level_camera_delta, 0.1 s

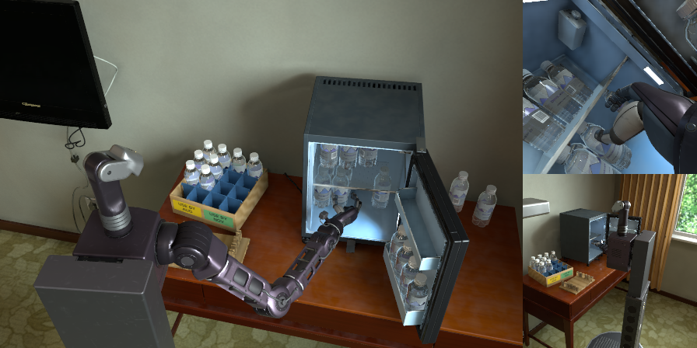R 231 1212 1253, -5 -4 100, 100 0 5, 41, tips 12 12 104, 19 66 105, 5 67 105, -8 33 55, -18 33 50. Base. Camera 1425, -2 66 75, 100 3 0

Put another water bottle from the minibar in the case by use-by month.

R503500539500500500499t500500500i500501500m500501500r500500499l500500500 B500500500
